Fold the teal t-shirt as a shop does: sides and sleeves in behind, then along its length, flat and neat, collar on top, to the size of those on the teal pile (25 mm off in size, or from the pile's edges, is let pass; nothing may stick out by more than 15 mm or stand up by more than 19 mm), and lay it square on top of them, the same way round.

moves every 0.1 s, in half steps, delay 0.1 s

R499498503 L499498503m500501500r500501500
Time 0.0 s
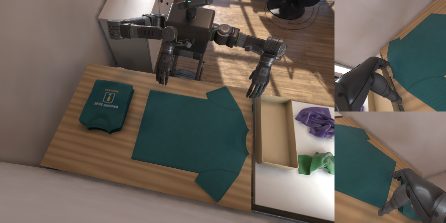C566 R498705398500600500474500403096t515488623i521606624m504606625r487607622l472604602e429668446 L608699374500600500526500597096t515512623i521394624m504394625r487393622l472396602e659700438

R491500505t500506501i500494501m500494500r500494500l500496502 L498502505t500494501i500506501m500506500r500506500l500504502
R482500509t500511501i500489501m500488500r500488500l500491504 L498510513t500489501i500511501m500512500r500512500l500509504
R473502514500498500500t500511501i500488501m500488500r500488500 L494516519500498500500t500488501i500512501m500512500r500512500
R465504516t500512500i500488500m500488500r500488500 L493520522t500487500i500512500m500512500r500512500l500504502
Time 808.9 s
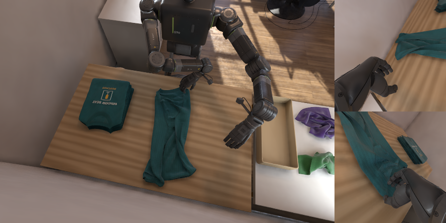C566 R532757404499600500408499460034t515522624i521571626m504571625r487572622l472574610e481693410 L578713308500600501572500569040t515481625i521426625m504426625r487425621l472424610e616685395

hold
R504498498
R508500494499498503500
R511502492497498504500
R511502492497498506500
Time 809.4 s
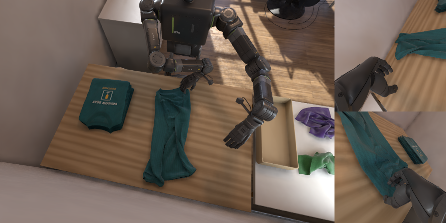C566 R533758402498600500409498460034t515522624i521571626m504571625r487572622l472574610e483693411 L578713308500600501572500569040t515481625i521426625m504426625r487425621l472424610e616684395

R510506493497498506500
R507508496497498506500
R504510498
R500512500
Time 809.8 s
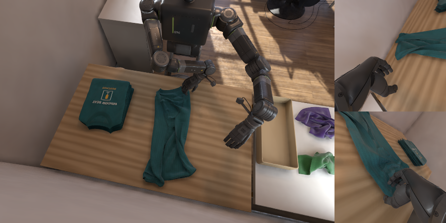C566 R535759401494600498409494459034t515522624i521571626m504571625r487572622l472574610e487693412 L578713308500600501572500569040t515481625i521426625m504426625r487425621l472424610e616684395

R497512504
R497514504e501518506
R496514502e499522507
R496510502e501516506
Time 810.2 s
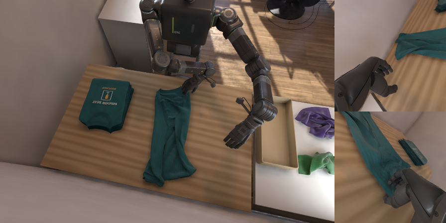C566 R535762401493600498409493458034t515522624i521571626m504571625r487572622l472574610e487695412 L578713308500600501572500569040t515481625i521426625m504426625r487425621l472424610e616684395

R499504503
hold
hold
hold
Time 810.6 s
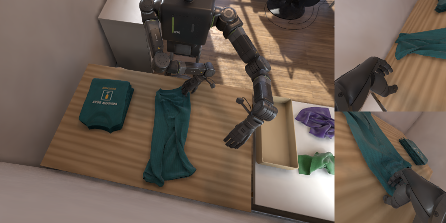C566 R535764401493600497409493459034t515522624i521572625m504571625r487572622l472574610e487697413 L578713308500600501572500569040t515481625i521426625m504426625r487425621l472424610e616684395

Ri501500500
Rm499500500
R496500502t500504500i500495500m500495500r500495500l500495500
hold
Rt500504500i500494500m500495500r500495500l500495500
R496500502t500504500i500494500m500495500r500495500l500494500
Ri500494500m500495500r500495500l501494500
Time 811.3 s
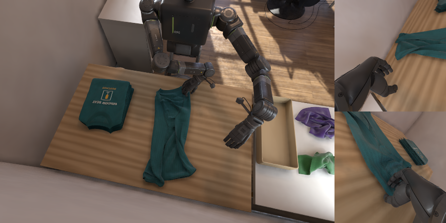C566 R535764401493600497409493459026t515526624i521567626m504567625r487567622l472569610e487697413 L578713308500600501572500569040t515481625i521426625m504426625r487425621l472424610e616684395

R496502502t500503500i500494499m500495500r500495500l501494500
R496502502t500503500i500493499m500495500r500495500l500494500
Rt500504500i500494500m500495500r500495500l500494500
R498500501t500504500i500495500m500495500r500494500l500494500
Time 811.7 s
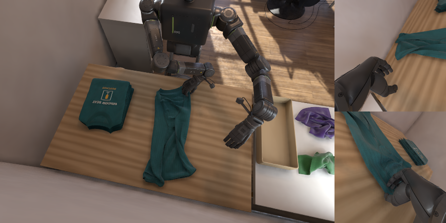C566 R534764400493600497409493459017t515529624i521562625m504561625r487561622l473561610e486697413 L578713308500600501572500569040t515481625i521426625m504426625r487425621l472424610e616684395

Rt500504500i500494500m500495500r500494500l500494500
R496502502t499504500i500493499m500495500r500494500l500494499
Rt499505500i500493500m500494500r500494500l500494499
R496502502t499505500i500493499m500494500r500494500l500495500
